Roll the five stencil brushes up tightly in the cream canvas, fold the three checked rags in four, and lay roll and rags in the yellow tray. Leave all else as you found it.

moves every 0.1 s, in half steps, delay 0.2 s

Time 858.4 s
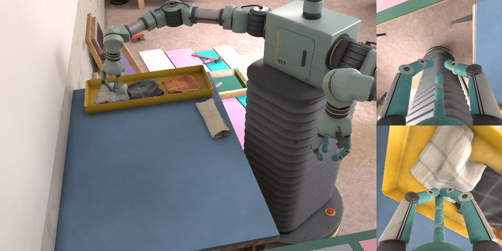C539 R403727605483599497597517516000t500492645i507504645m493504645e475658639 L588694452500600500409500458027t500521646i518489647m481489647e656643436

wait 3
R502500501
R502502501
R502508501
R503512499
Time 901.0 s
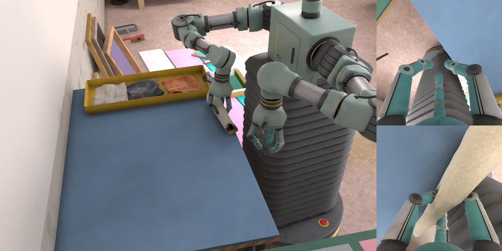C539 R517733563492600498597508524012t500497645i514513647m487515646e486667623 L547694465500600500400500494027t500521646i518489647m481489647e604643426

hold
hold
hold
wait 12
R502494501
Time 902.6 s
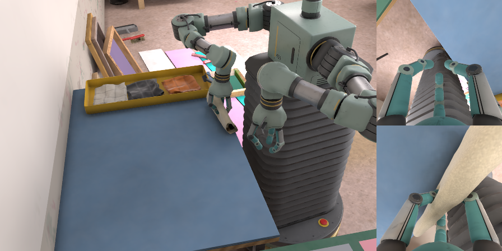C539 R517733563491600498597509524012t500497645i514513647m487515646e486667623 L547694465500600500400500494027t500521646i518489647m481489647e604643426

R501492503
R499488502
R497484501501500498500
R496482500
R493480501
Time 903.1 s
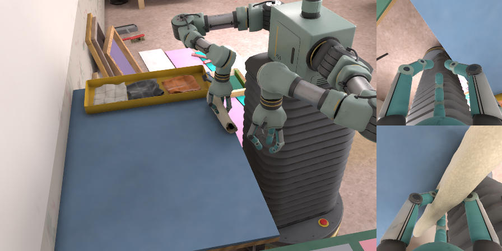C539 R517732563491600498597509524011t500497645i514513647m487514646e486667623 L547694465500600500400500494027t500521646i518489647m481489647e604643426

R490482501501500498500
R487482502499502497500
R486484501499502497500
R486484501499502497500
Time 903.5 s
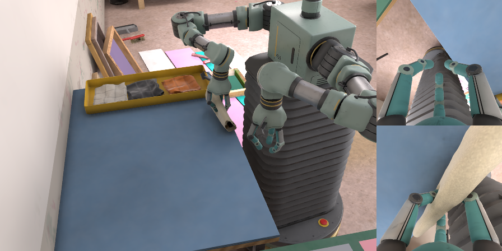C539 R515730562492600499597508524011t500497645i514513647m487514646e485664624 L547694465500600500400500494027t500521646i518489647m481489647e604643426

R486486501501502498500
R486486501501502498500
R486486501501502498500
R485486503499502497500
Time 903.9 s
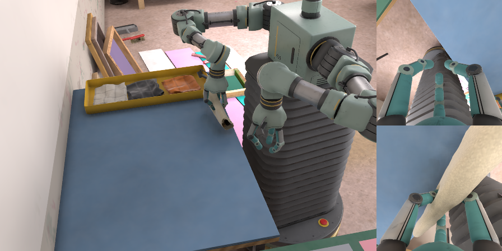C539 R512727562494600499597506523011t500497645i514513647m487514646e486663626 L547694465500600500400500494027t500521646i518489647m481489647e604643426

R485488503499504497500
R485488503
R483490502501504498500
R483490502
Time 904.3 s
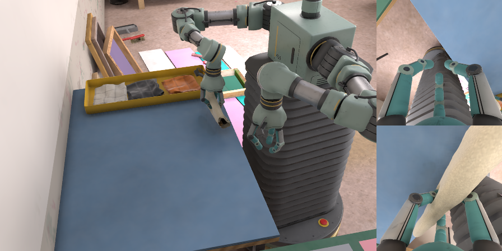C539 R510725562496600499598504521011t500497645i514513647m487514646e486662628 L547694465500600500400500494027t500521646i518489647m481489647e604643426

R483492502499504497500
R483492502499504497500
R482492504499504497500
R483490502
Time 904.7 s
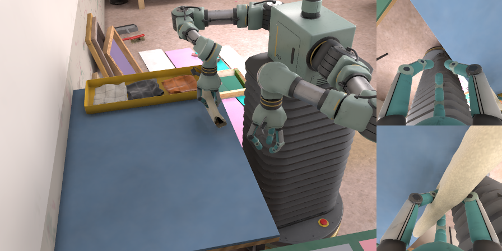C539 R506724562497600500598503519011t500497645i514513647m487514646e486661629 L547694465500600500400500494027t500521646i518489647m481489647e604643426

R485490503501502498500
R487492502501502498500
R492494502
R495494502500502500500
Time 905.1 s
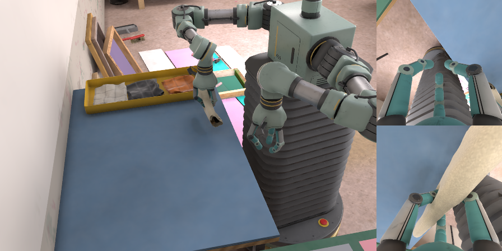C539 R503723562498600499598502518011t500497645i514513647m487514646e486660630 L547694465500600500400500494027t500521646i518489647m481489647e604643426

Ri503492500m496491501
R498496504i503490499m497491500
Ri501490499m498490500
R501498503i499488498m500489499
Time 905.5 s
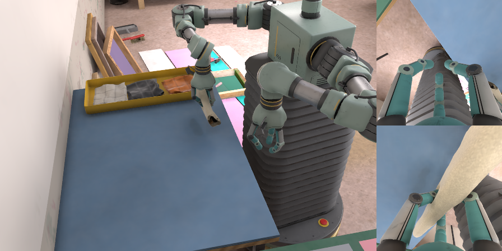C539 R502723562499600500599501516012t500497645i514513647m487515647e486659630 L547694465500600500400500494027t500521646i518489647m481489647e604643426

Ri497487497m502488498
Ri496487497m504487497
hold
hold
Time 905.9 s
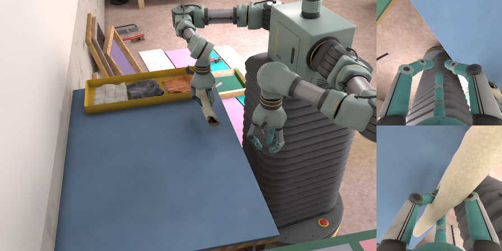C539 R501723562499600500599501516012t500497645i514514647m486515647e486659631 L547694465500600500400500494027t500521646i518489647m481489647e604643426

hold
hold
hold
hold
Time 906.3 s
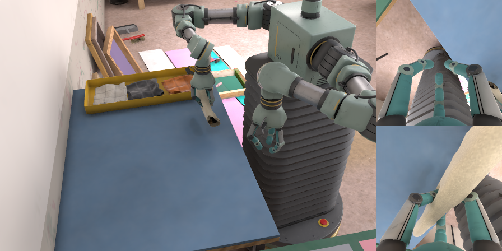C539 R502723562499600500599501516011t500497645i514513647m487514647e486659631 L547694465500600500400500494027t500521646i518489647m481489647e604643426

hold
hold
hold
hold
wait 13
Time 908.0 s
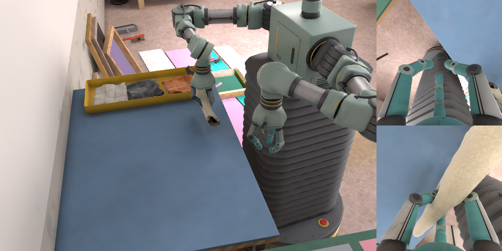C539 R502723562499600500599501516011t500497645i514513647m487514647e486659631 L547694465500600500400500494027t500521646i518489647m481489647e604643426

hold
hold
hold
hold
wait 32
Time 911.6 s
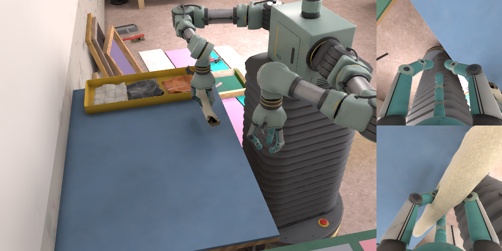C539 R502723562499600500599501516011t500497645i513513647m487514647e486659631 L547694465500600500400500494027t500521646i518489647m481489647e604643426

hold
R495494502498504499500
R487490502498508499500
R476486503498514499500
R468482505500518500500
R460478506500522500500
R457478504500526500500
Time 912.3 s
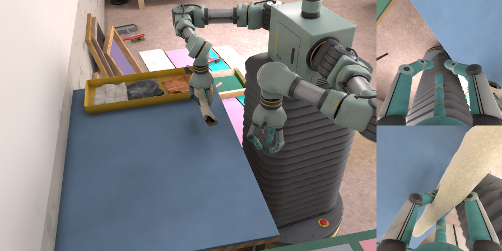C539 R500722562500600500599500513011t500497645i513513647m487514647e486659632 L547694465500600500400500494027t500521646i518489647m481489647e604643426

R456480505500528500500
R458482506500528500500
R458484509500526500500
R460488510500526500500
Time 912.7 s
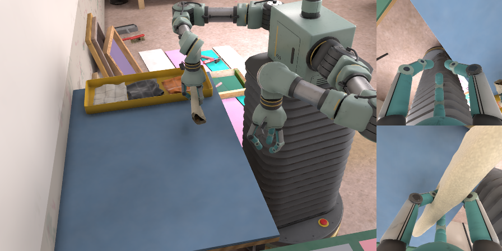C539 R492719563500600500600500497011t500497645i513513647m487514647e486657633 L547694465500600500400500494027t500521646i518489647m481489647e604643426

R462492511499526502500
R464494512499528502500
R465494513499528502500
R465494513500526500500
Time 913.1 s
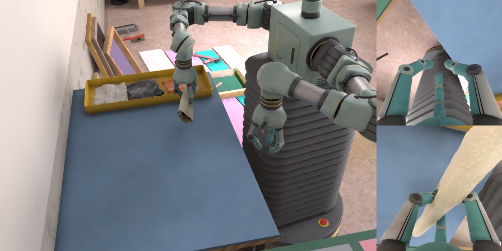C539 R485717564500600500598500482011t500497645i513513647m487514647e486657635 L547694465500600500400500494027t500521646i518489647m481489647e604643426

R463494514500526500500
R463494514500526500500
R463494514500528500500
R465494513499528502500
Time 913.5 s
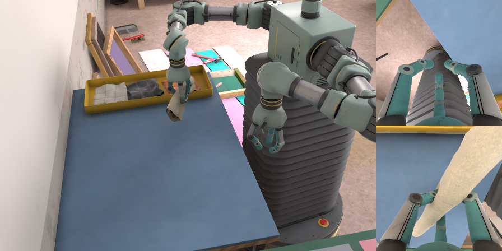C539 R478716566500600500593500464011t500497645i513513647m487514647e487657636 L547694465500600500400500494027t500521646i518489647m481489647e604643426

R465494513499528502500
R465494513499526502500
R464494512500526500500
R464494512500526500500
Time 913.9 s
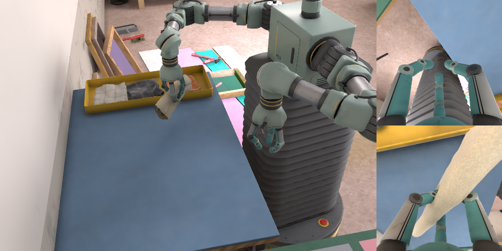C539 R471716568500600500586500449011t500497645i513513647m487514647e487657637 L547694465500600500400500494027t500521646i518489647m481489647e604643426

R463494514500526500500
R464494517499526502500
R464496519499528502500
R464496524500528500500
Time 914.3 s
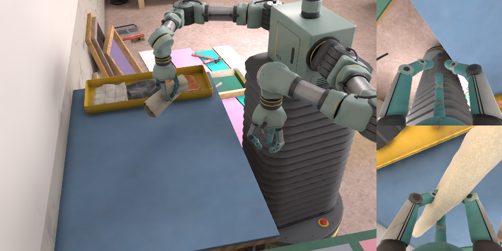C539 R465715570500600500578500437011t500497645i513513647m488514647e487657637 L547694465500600500400500494027t500521646i518489647m481489647e604643426

R464496528500528500500
R464496533500526500500
R463498534499526502500
R464498537500526500500
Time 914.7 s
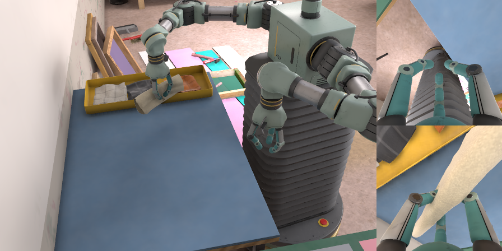C539 R457715574500600500564500423011t500497645i513513647m488514647e487657638 L547694465500600500400500494027t500521646i518489647m481489647e604643426

R464498537500528500500
R464498537500528500500
R464498537499528502500
R464498537499526502500
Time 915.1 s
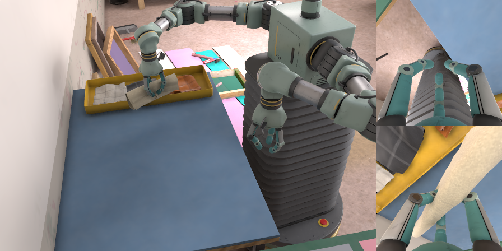C539 R450715580500600500550500414011t500497645i513513647m488514647e488658640 L547694465500600500400500494027t500521646i518489647m481489647e604643426

R464498537502526501500
R464498537502526501500
R464498537500526500500
R464498540500524500500
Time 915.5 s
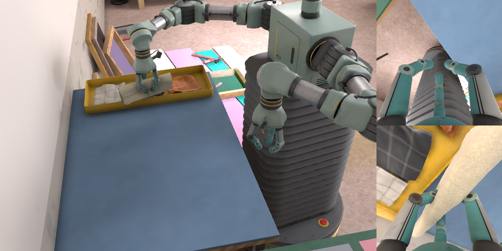C539 R443716586500600500535500406011t500497645i513513647m488514647e488658642 L547694465500600500400500494027t500521646i518489647m481489647e604643426

R468500542500518500500
R471504545499514502500
R475508546499510502500
R479514546
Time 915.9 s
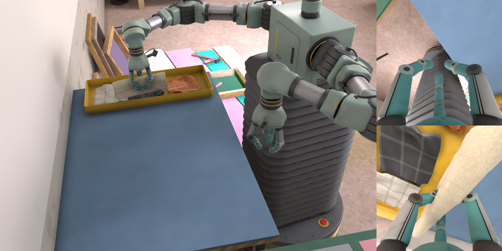C539 R437716592500600500522500402011t500497645i513513647m488514647e488658642 L547694465500600500400500494027t500521646i518489647m481489647e604643426

R484518537
R488520530502502501500
R494518519
R497514514
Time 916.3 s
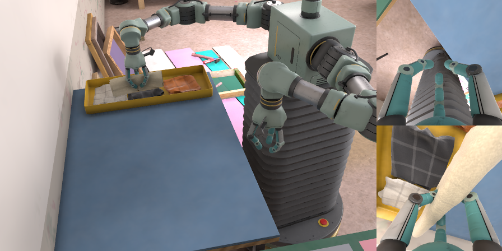C539 R432719601500600500517500401010t500497645i513513647m488514647e489659644 L547694465500600500400500494027t500521646i518489647m481489647e604643426

R501508507
hold
hold
hold
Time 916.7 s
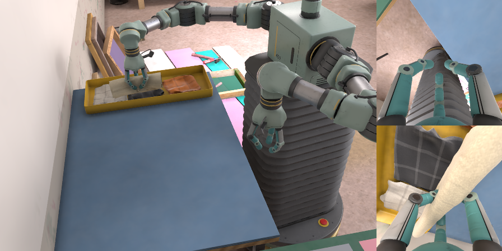C539 R431722603500600500516500401010t500497645i513513647m488514647e489661645 L546694465500600500400500494027t500521646i518489647m481489647e604643426

hold
hold
R504496500
hold
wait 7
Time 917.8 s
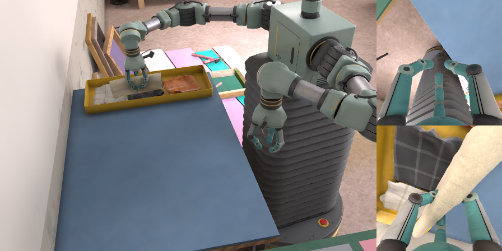C539 R431722603500600500516501401010t500497645i513513647m488514647e489661645 L547694465500600500400500494027t500521646i518489647m481489647e604643426

hold
hold
hold
hold
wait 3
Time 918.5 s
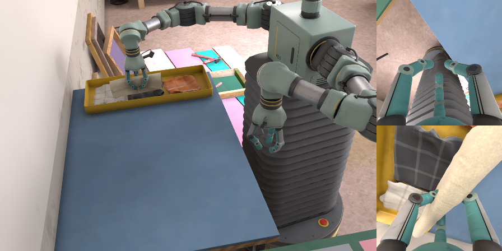C539 R431722603500600500516501401010t500497645i513513647m488514647e489661645 L547694465500600500400500494027t500521646i518489647m481489647e604643426

hold
Ri503493500m496491499
Ri504491499m496491498
hold
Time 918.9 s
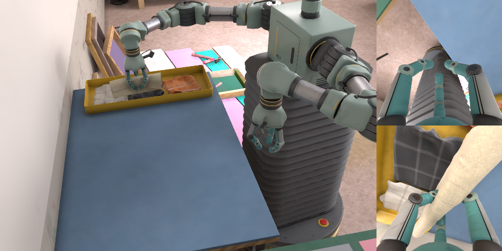C539 R431722603500600500516501401010t500497645i513513647m488514647e489661645 L547694465500600500400500494027t500521646i518489647m481489647e604643426

Ri502490499m498490498
Ri500489499m500489498
Ri498488499m502488498
hold
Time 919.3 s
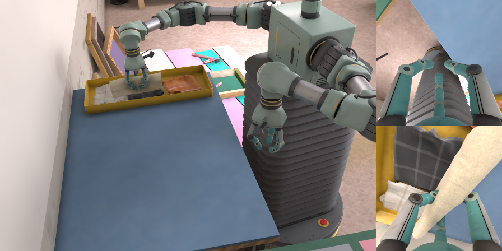C539 R431722603500600500516501401012t500498644i515514647m486515646e489661645 L547694465500600500400500494027t500521646i518489647m481489647e604643426

hold
hold
hold
hold
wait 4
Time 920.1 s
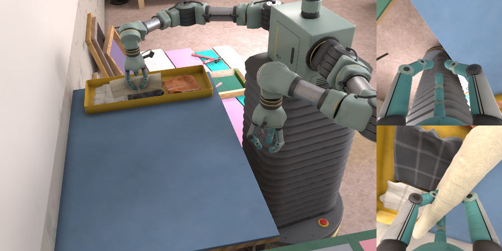C539 R431722603500600500516501401012t500498644i514513648m486515647e489661645 L547694465500600500400500494027t500521646i518489647m481489647e604643426

hold
hold
hold
hold
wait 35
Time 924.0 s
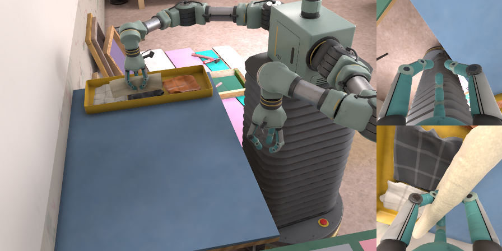C539 R431722603500600500516501401012t500498644i514513648m486515647e489661645 L547694465500600500400500494027t500521646i518489647m481489647e604643426

hold
hold
hold
hold
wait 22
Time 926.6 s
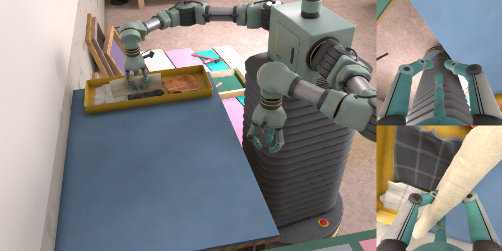C539 R431722603500600500516501401012t500498644i514513648m486515647e489661645 L547694465500600500400500494027t500521646i518489647m481489647e604643426

hold
hold
hold
hold
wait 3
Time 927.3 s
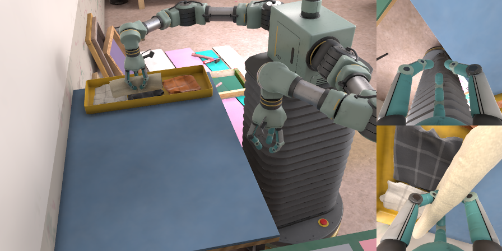C539 R431722603500600500516500401012t500498644i514513648m486515647e489661645 L547694465500600500400500494027t500521646i518489647m481489647e604643426

hold
hold
hold
hold
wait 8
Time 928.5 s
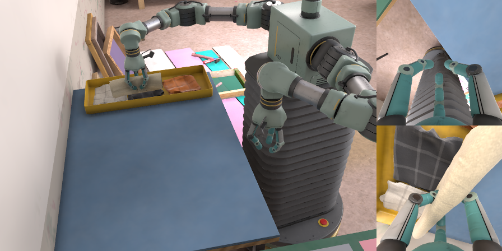C539 R431722603500600500516500401012t500498644i514513648m486515647e489661645 L547694465500600500400500494027t500521646i518489647m481489647e604643426

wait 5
R503496504
R501496507
R500498512
R500500516498502499500
R500500521
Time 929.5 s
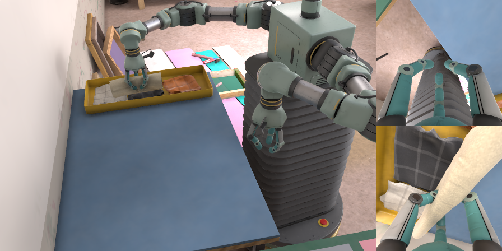C539 R431722604500600500516501401012t500498644i514513648m486515647e489661645 L547694465500600500400500494027t500521646i518489647m481489647e604643426

R500500521
R498500520500502500500
R498502520500504500500
R498504520
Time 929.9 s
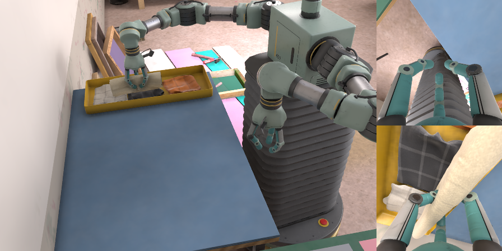C539 R431723607500600500515500401012t500498644i514513648m486515647e489662647 L546694465500600500400500494027t500521646i518489647m481489647e604643426

R500506521
R500510516
R501512510
R503512499
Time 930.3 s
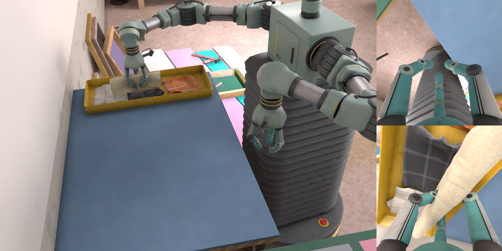C539 R430724610500600500513500401012t500498644i514513648m486515647e490662648 L546694465500600500400500494027t500521646i518489647m481489647e604643426

R505510491
R506508485
R505508482
R505506482
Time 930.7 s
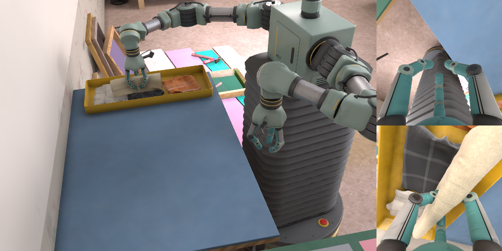C539 R430727611500600500513500401012t500498644i514513648m486515647e490664648 L546694465500600500400500494027t500521646i518489647m481489647e604643426

R505506482
R506506481
R506506481
R506504481
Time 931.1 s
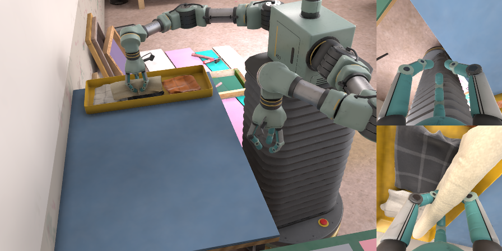C539 R430728608500600500513500401012t500498644i514513648m486515647e490665646 L547694465500600500400500494027t500521646i518489647m481489647e604643426

R505504482
R505504482
R505504482
R506502485
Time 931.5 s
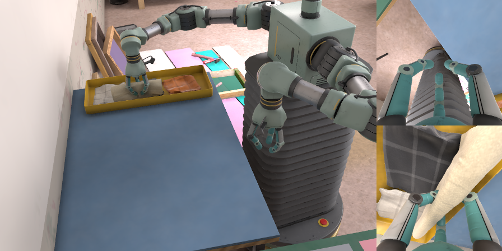C539 R431730604500600500513500401012t500498644i514513648m486515647e489666644 L546694465500600500400500494027t500521646i518489647m481489647e604643426

R505502487
R505502491
R504502493
Ri501494499m498492500
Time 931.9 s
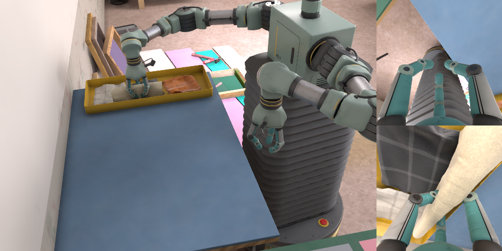C539 R432731601500600500513500401012t500498644i514513648m486515647e489667642 L547694465500600500400500494027t500521646i518489647m481489647e604643426

Ri502490497m499489499
Rm501488499
Ri500489497m503487498
Ri498488497m504487498
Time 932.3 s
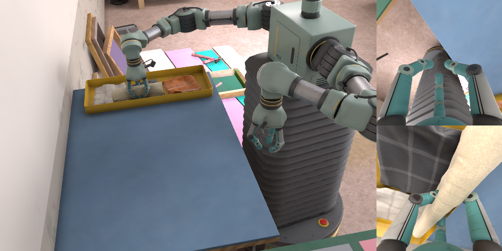C539 R432732600500600500513500401012t500498644i514514647m486515647e488667642 L547694465500600500400500494027t500521646i518489647m481489647e604643426

Ri496487497m505486496
hold
hold
hold
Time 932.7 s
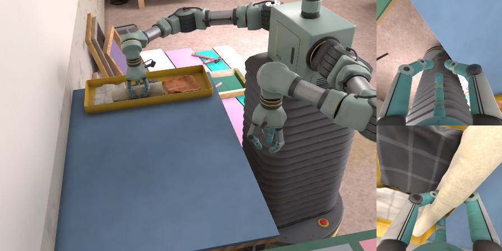C539 R432732599500600500513500401012t500498644i515514646m487515647e488667642 L547694465500600500400500494027t500521646i518489647m481489647e604643426

hold
hold
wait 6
R502496501502502501500
R501492503504502502500
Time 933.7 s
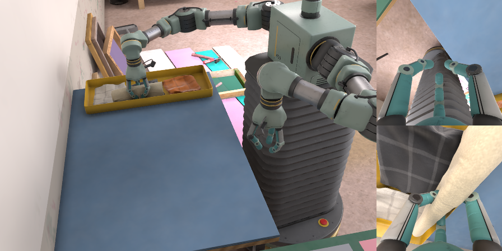C539 R432732600500600500513500401011t500498644i515514647m487514647e488667642 L547694465500600500400500494027t500521646i518489647m481489647e604643426

R502488505507502504500
R501484507510500503500
R500484509514500503500
R500484509519500503500
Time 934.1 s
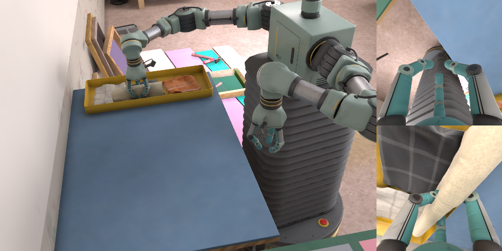C539 R432731600499600503512503401011t500498644i514513647m487514647e488666642 L546694465500600500400500494027t500521646i518489647m481489647e604643426

R501488510520500504500
R501490510522500505500
R500492512520500504500
R500492512521500503500
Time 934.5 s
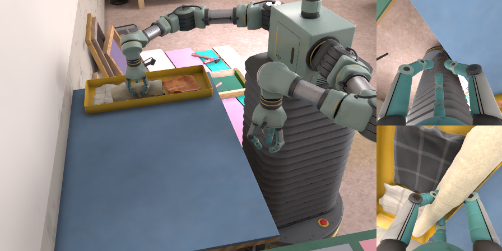C539 R431729602497599514512514402011t500498644i514513647m487514647e487664639 L547694465500600500400500494027t500521646i518489647m481489647e604643426

R500492512521500503500
R500492512523500504500
R501494510520500504500
R500494512520500504500
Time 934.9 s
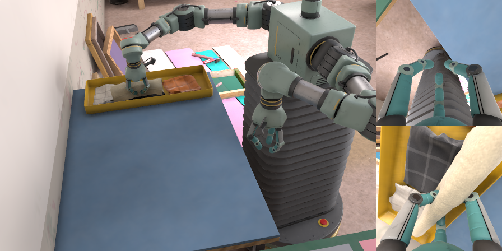C539 R431728604495596527512527405011t500498644i514513647m487514647e487661635 L547694465500600500400500494027t500521646i518489647m481489647e604643426

R500494512520500504500
R500494512520500504500
R500494512520500504500
R502494513521500503500
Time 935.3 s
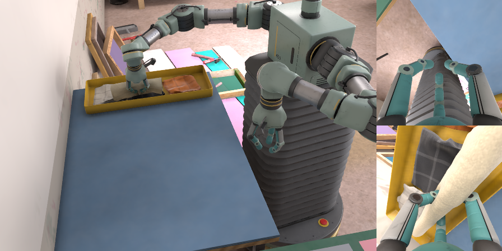C539 R431728606493592539511540409011t500498644i514514647m487514647e486660631 L547694465500600500400500494027t500521646i518489647m481489647e604643426

R500498512521500503500
R501500510520500504500
R503506504518500505500
R503510499514500503500
